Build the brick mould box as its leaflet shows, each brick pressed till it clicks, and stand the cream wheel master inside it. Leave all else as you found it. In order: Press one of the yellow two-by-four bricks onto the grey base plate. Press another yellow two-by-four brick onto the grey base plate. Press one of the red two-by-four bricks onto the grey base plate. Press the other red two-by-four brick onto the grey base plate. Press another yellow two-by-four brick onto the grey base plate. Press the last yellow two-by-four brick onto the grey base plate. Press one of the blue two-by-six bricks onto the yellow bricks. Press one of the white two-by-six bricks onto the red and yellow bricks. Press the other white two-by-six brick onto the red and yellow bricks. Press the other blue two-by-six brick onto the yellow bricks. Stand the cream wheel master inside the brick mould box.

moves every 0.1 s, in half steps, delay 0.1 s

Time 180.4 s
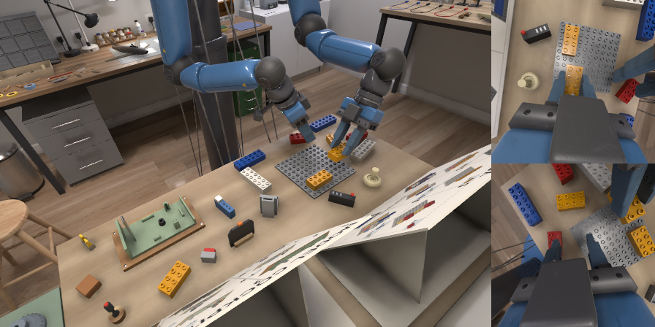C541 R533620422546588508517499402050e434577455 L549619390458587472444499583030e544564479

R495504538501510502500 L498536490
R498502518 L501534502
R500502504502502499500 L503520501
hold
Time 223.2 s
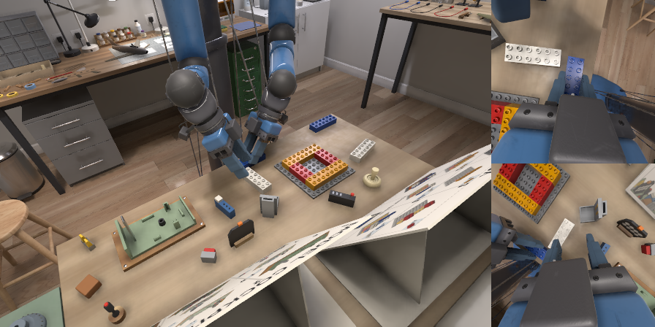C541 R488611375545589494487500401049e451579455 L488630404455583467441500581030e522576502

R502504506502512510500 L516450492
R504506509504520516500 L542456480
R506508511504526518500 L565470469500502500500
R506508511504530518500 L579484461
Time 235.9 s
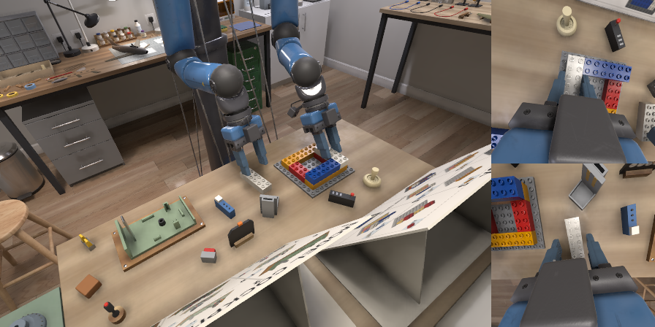C541 R494621384522594473424500435049e440576467 L547624396529585456417500444031e526576501

hold
R503514492 L499532503
R503528490500500500489 L501526502503500503500
R501532491 L501520502503500501500
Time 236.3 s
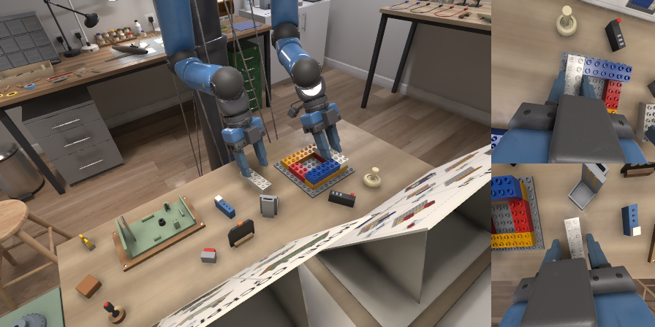C541 R494623383522594473424500435049e440576466 L547624396529585456417500444030e526576501

R500532494503502501500 L500514500
R500526496 L500510500
R501516497500500500500 L500504500502500499500
R500508500
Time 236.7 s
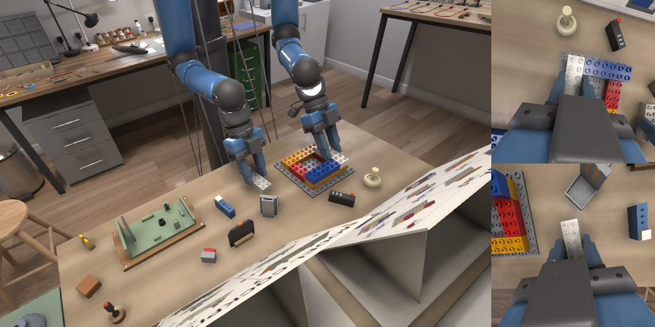C541 R494629382522594474423500436038e441576466 L547624396529585456417500444030e526576502

R500502500
hold
R500500500500500500481 L501504502502500499511
hold
hold
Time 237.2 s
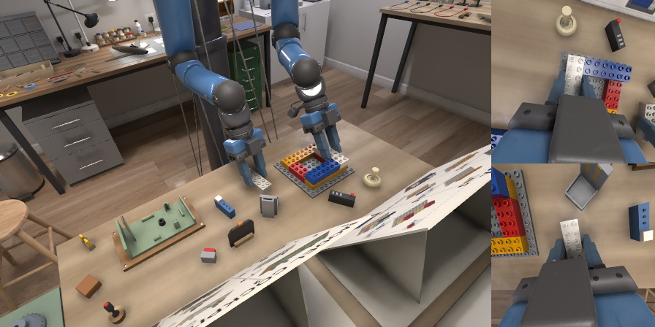C541 R494630382522594474423500436031e440576466 L547624396529585456417500444032e526576502

hold
R500500500500500500490 L500494500500500500509
R500500500500500500490 L500470500
R500496500 L501448502
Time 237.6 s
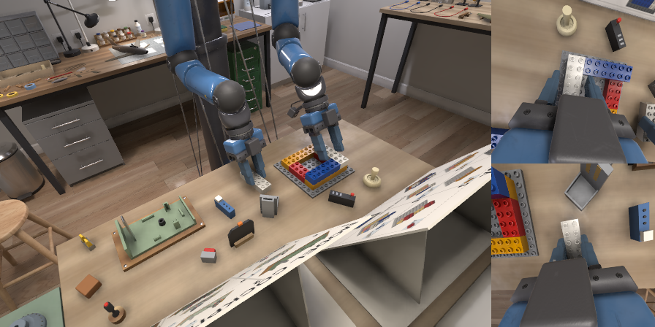C541 R494630382522594474423500436030e440576466 L547623397529585457417500444050e526576502

R503480501 L500458504500504500500
R508462503500502500500 L500484511500512500500
R529460508500504500500 L502496523500522500500
R553468516500506500500 L503498531501530502500
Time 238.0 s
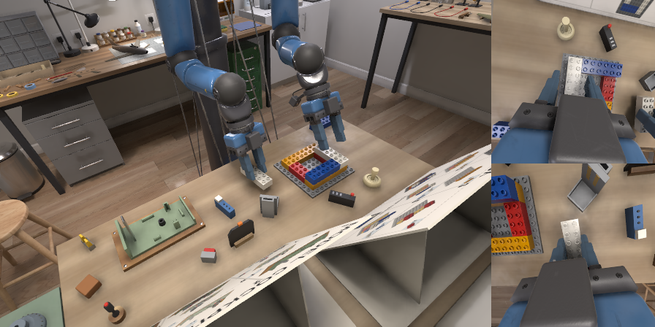C541 R496624383522594474423500437030e440576466 L547616398527585455414500450050e526576503

R572474522500506500500 L505498535501534502500
R580480525500506500500 L503498537502536499500
R580490525500508500500 L502498538502536499500
R575496523499508498500 L501500536500534500500
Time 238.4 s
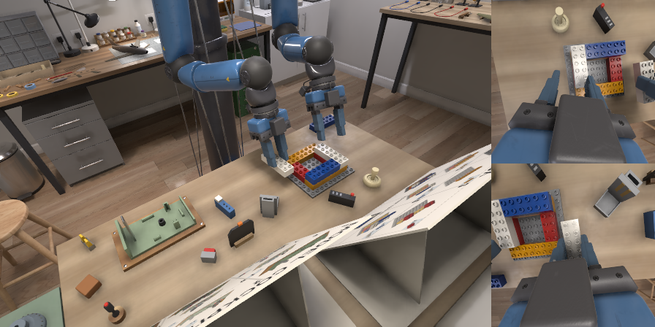C541 R512619388520594472419499441030e441578457 L548615406513586450403500474050e527578512

R553502516501506497500 L503502535500534500500
R531506510 L503502537502536499500
R515512505 L502502538503536501500
R503512501500500500500 L502502538503536501500
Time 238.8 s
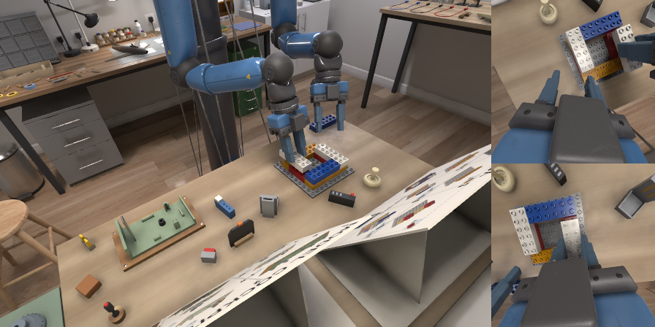C541 R522620391519594472417500444030e445579451 L549616416497586449400500505050e526579521

R498508501 L502504540502536499500
L502504540502534499500
L502504540502534499500
R500500500 L504504539502536499500
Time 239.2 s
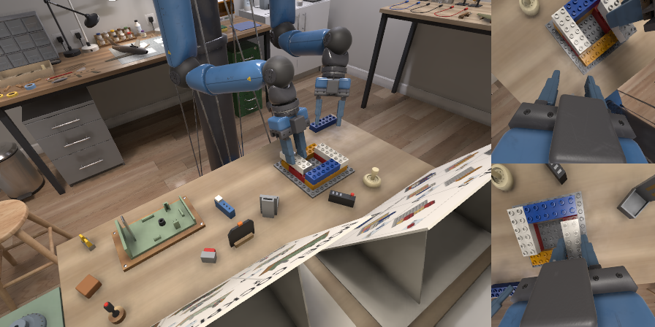C541 R522621391519594472417500444030e445579451 L549616425484587453405500531050e526579524

L504506539502536499500
L504506539500536500500
L502506540500536500500
L502506540502534499500
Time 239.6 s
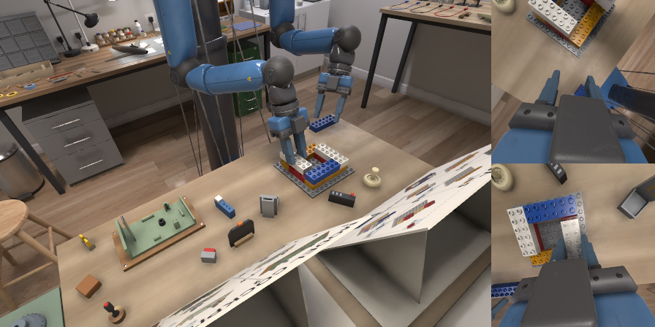C541 R522621391519594472417500444030e445579451 L550617432473587458416500554050e525579525

L503506542502534499500
L505506541502536499500
L504508539501534497500
L503508537501532497500
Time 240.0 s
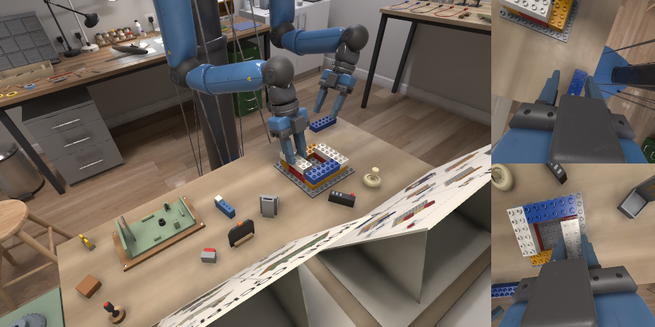C541 R522621391519594472417500444030e445579451 L551619442463587469435500576050e526579525

L502508529502524499500
L502506516500514500500
L500504506500506500500
hold
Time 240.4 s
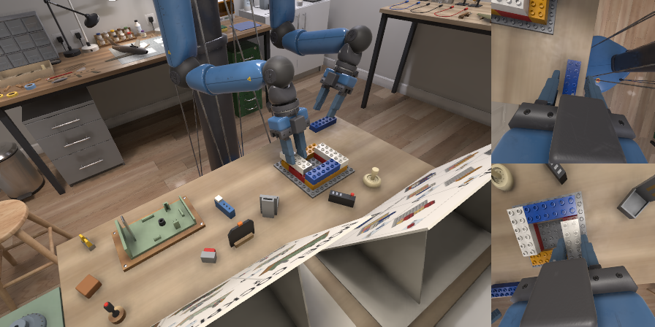C541 R522621391519594472417500444030e445579451 L551620447460588474446500584050e526579525

hold
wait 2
R502500495
R507502491
R506502493
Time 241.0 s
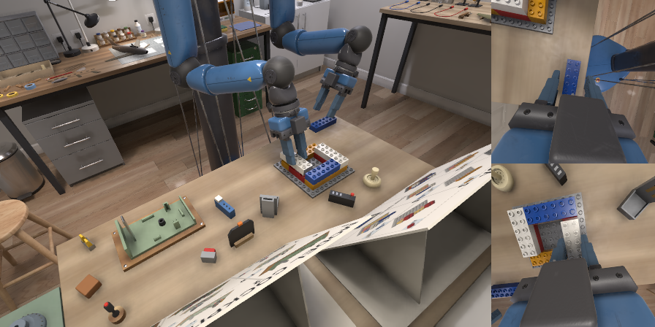C541 R523621390519594472417500444030e445579451 L551621447460588474446500584050e526579525

R501502497
R499504498
R500506500
R500512500503500501500
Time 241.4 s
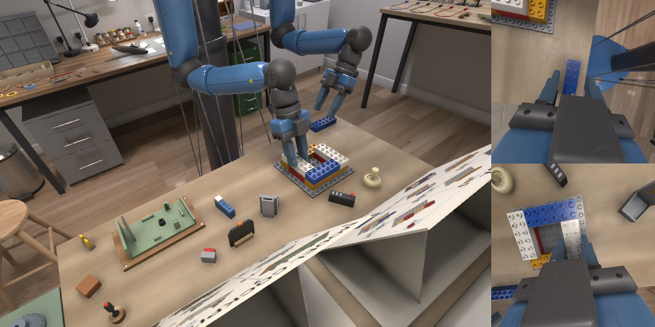C541 R523622389519594472417500444030e446579450 L551621447460588474446500584050e526579525

R500522500
R498530501503500501500 L502500499
R498538501503500503500
R498542501
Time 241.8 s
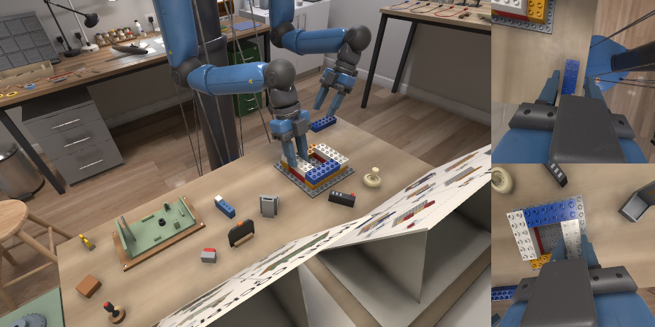C541 R523623389520594471417500444030e447579450 L551620447460588474446501584050e526579525

R498540501506500504500
hold
hold
hold
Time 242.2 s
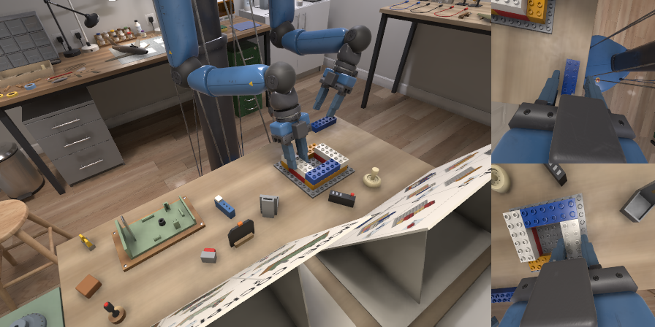C541 R523624389519594472417500444030e447579450 L551620447460588474446500584050e526579525

R498528501 L502514495
R498522501503500503500 L502528495502500499489
R500518500503500501500 L503534497
R500514500 L503532497
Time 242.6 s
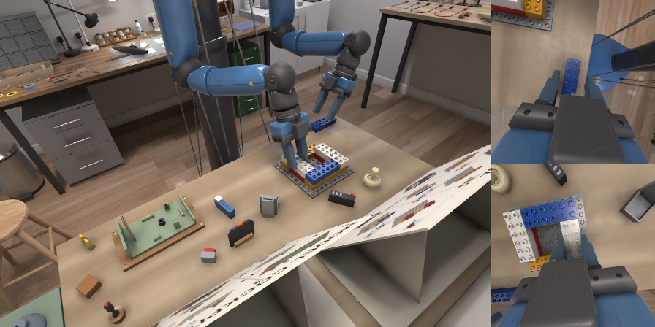C541 R523624389519594472417500444030e447579450 L551624447460588474446500584050e526579525

R500508500 L502526499
R500504500 L502518499
R500504500500500500500
L500502500
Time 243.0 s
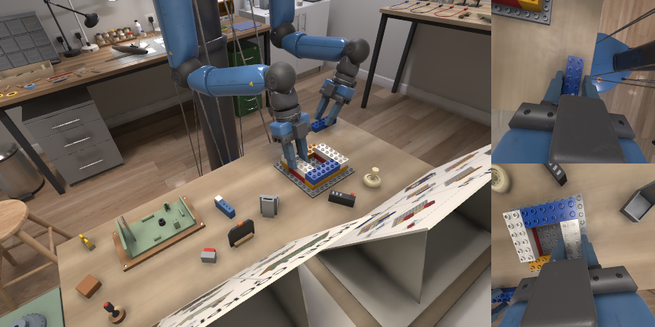C541 R523624389519594472417500444030e446579450 L551629447460588474446500584039e526579525

R500504500500500500510 L500500500500500500481
hold
hold
hold
